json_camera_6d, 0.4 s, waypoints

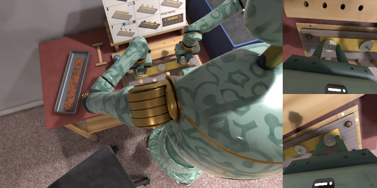R 225 -182 957, 2 38 92, 99 -12 2, 40. L -7 -115 936, 2 39 92, 99 -12 2, 40. Base. Camera 865, -3 -38 -92
{"right": {"position": [0.225, -0.182, 0.957], "rotation": [-0.117, -0.918, 0.380, 0.993, -0.117, 0.024], "gripper": 0.040}, "left": {"position": [-0.007, -0.115, 0.936], "rotation": [-0.116, -0.913, 0.392, 0.993, -0.115, 0.025], "gripper": 0.040}, "base": [0.000, 0.000, 0.000]}

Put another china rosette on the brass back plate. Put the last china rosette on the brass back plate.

{"right": {"position": [0.225, -0.180, 0.964], "rotation": [-0.116, -0.918, 0.379, 0.993, -0.116, 0.024], "gripper": 0.000}, "left": {"position": [-0.007, -0.111, 0.943], "rotation": [-0.117, -0.913, 0.391, 0.993, -0.116, 0.027], "gripper": 0.030}, "base": [0.000, 0.000, 0.000]}
